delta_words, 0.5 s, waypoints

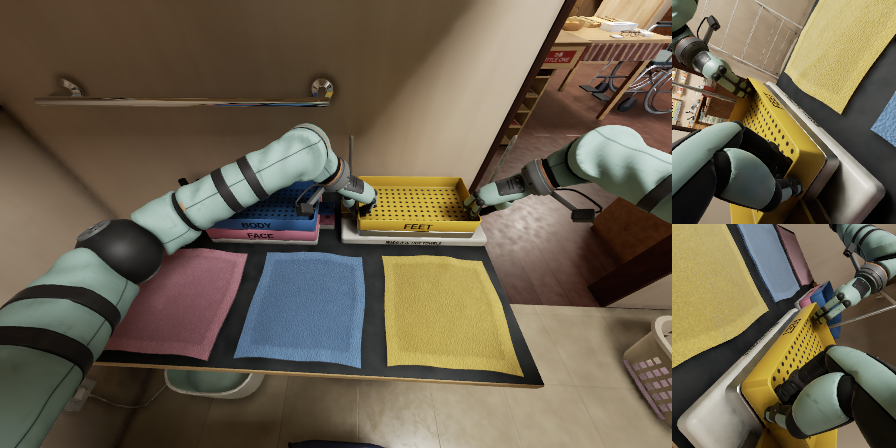R 294 390 368, -1 96 30, -100 -2 4, 0, tips 13 34 104, 18 43 106, 4 44 105. L 41 389 379, -1 95 30, -100 -2 4, 0, tips 14 -36 103, 19 -45 105, 5 -46 104. Base. Head 3 32. Camera 470, -1 75 66, 100 2 0

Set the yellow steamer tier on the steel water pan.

R down 1 tipaway 0 open 1t506534478i497473483m500488493 L down 2 near 1 tipaway 0 open 1t505469480i496526484m499510495 B500500500 E500499
